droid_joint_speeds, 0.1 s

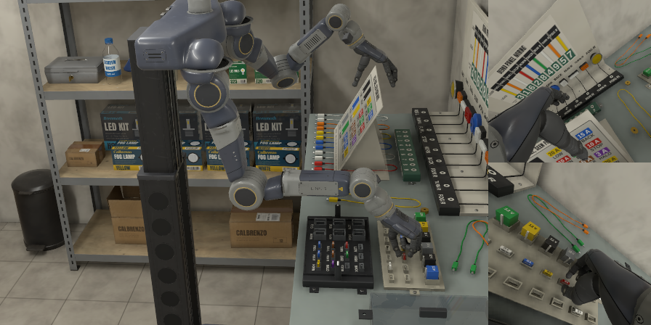R joints -9 20 14 73 -4 -55 -1, 579 -210 26, 0 0 -100, 100 -6 0, 5, tips 15 33 124, 16 62 125, 7 44 74, -10 40 65, -22 39 59. L joints 56 58 -49 105 46 -98 19, 510 302 323, 0 0 -100, -100 0 0, 96, tips 15 12 123, 21 -106 124, 4 -106 125, -13 -107 122, -28 -104 102. Torso joints 730. Base. Camera 406 -1758 1035, -14 89 -43, 99 13 -5

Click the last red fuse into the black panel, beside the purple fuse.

[0.01, 0.00, 0.00, -0.02, 0.01, 0.01, -0.01, 0.95, 0.000, 0.000, 0.000, 0.000, 0.000, 0.000, 0.000, 0.000, 0.000, 0.000, 0.000, 0.000, 0.000, 0.000, 0.000, 0.00, 0.00, 0.00, 0.00, 0.00, 0.00, 0.00, 0.00, 0.000, 0.000, 0.000, 0.000, 0.000, 0.000, 0.000, 0.000, 0.000, 0.000, 0.000, 0.000, 0.000, 0.000, 0.000, 0.000, 0.000, 0.000, 0.00]
